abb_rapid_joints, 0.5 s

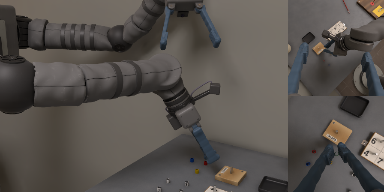R joints 78 13 -84 67 -142 75 18, 742 2 62, 49 17 -85, 33 -94 0, 9. L joints 83 18 -39 70 -142 121 -69, 672 57 343, 21 -57 -79, -95 -30 -4, 124. Camera 743 -751 395, -22 95 -24, 97 23 1
T_ROB_R: MoveAbsJ [78.5,12.7,-83.7,67.0,-141.9,74.7,18.3], vmax, fine, tool0;
T_ROB_R: g_MoveTo 9.2;
T_ROB_L: MoveAbsJ [82.5,17.8,-38.9,69.7,-142.1,120.9,-69.4], vmax, fine, tool0;
T_ROB_L: g_MoveTo 124.0;

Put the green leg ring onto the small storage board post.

T_ROB_R: MoveAbsJ [78.8,1.0,-80.6,41.1,-135.5,67.8,6.1], vmax, fine, tool0;
T_ROB_R: g_MoveTo 8.3;
